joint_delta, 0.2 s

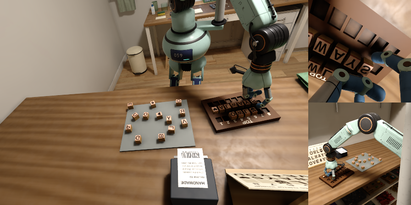R joints -36 51 75 -5 47 -79, 486 369 860, 3 2 -100, -47 88 1, 44, tips 0 28 102, 26 16 146, -28 15 146. Torso joints 289. Camera 1024 230 1356, -64 -35 -68, -32 93 -17

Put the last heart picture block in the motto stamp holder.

R500500500500500500496t500500499i497498501m502499500
